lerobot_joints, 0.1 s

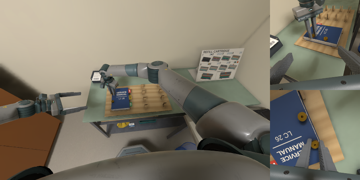R joints 72 -4 -97 62 -104 76 -78, 626 118 54, 0 0 -100, 55 83 0, 20. L joints 82 79 -120 113 -19 18 -102, 514 310 165, 40 -75 -53, -88 -47 0, 128. Torso joints 819. Base. Head -8 53. Camera 129 -6 735, 59 -9 -80, -14 -99 0
{"right_j1.pos": 72.1, "right_j2.pos": -3.9, "right_j3.pos": -97.0, "right_j4.pos": 62.0, "right_j5.pos": -103.5, "right_j6.pos": 76.4, "right_j7.pos": -78.0, "right_grip.pos": 16, "left_j1.pos": 81.6, "left_j2.pos": 78.7, "left_j3.pos": -119.9, "left_j4.pos": 112.8, "left_j5.pos": -18.6, "left_j6.pos": 18.3, "left_j7.pos": -102.2, "left_grip.pos": 100, "t1.pos": 818.6, "forward.pos": 0.0, "left.pos": 0.0, "turn_left.pos": 0.0, "pan.pos": -8.0, "tilt.pos": 52.9}

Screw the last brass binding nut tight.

{"right_j1.pos": 70.9, "right_j2.pos": -3.9, "right_j3.pos": -94.7, "right_j4.pos": 61.7, "right_j5.pos": -105.5, "right_j6.pos": 77.9, "right_j7.pos": -42.1, "right_grip.pos": 11, "left_j1.pos": 81.6, "left_j2.pos": 78.7, "left_j3.pos": -119.9, "left_j4.pos": 112.8, "left_j5.pos": -18.6, "left_j6.pos": 18.2, "left_j7.pos": -102.2, "left_grip.pos": 100, "t1.pos": 818.7, "forward.pos": 0.0, "left.pos": 0.2, "turn_left.pos": 0.0, "pan.pos": -8.0, "tilt.pos": 52.9}
